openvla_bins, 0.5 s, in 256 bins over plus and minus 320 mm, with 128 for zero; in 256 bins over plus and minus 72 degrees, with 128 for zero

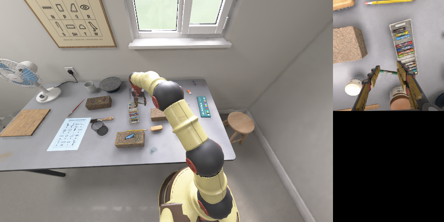R -218 -64 952, -7 52 85, -100 -3 -6, 54. Base. Head -3 53. Camera 812, 0 -60 -80

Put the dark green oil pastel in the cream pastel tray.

107 158 118 122 112 95 86 128 128 128 128 128
